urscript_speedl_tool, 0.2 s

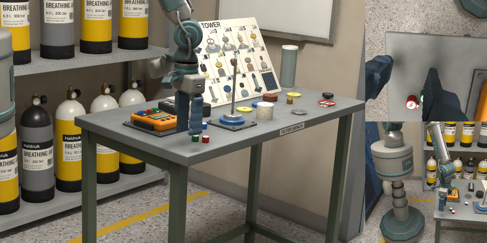R 20 459 1550, -1 100 0, -54 0 84, 45. Base. Camera 511, 1 28 96, 100 -4 0

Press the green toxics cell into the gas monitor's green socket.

speedl(in_tool([-0.106, 0.096, 0.001, 0.00, 0.00, 0.47]), a=5)
rq_move(127)
set_base([0.000, 0.000, 0.00])
